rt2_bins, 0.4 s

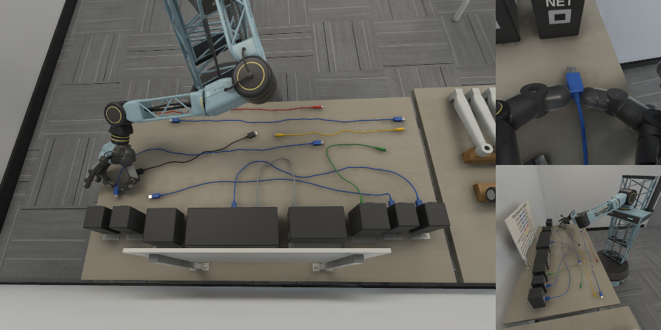R 434 -685 23, 47 -61 -64, -74 -67 9, 10, tips 0 -20 159, 30 94 176, 0 13 160, -30 95 177. Base. Camera 992 -383 976, -36 14 -92, 53 85 -7

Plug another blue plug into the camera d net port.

0 125 129 120 129 128 128 255 128 130 126 128 128 128 128 125 126 128 128 128 128 128 128
